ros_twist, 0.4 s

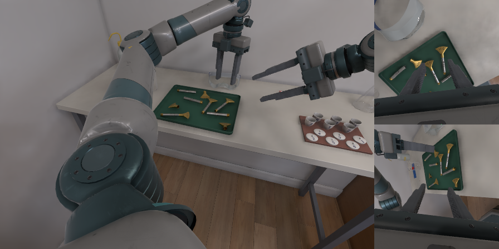R 523 414 190, -35 72 -59, 16 -58 -80, 60. L 556 623 121, 0 0 -100, 34 -94 0, 60. Camera 95 79 470, 35 67 -65, 89 -46 0

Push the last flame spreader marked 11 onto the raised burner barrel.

finished: true
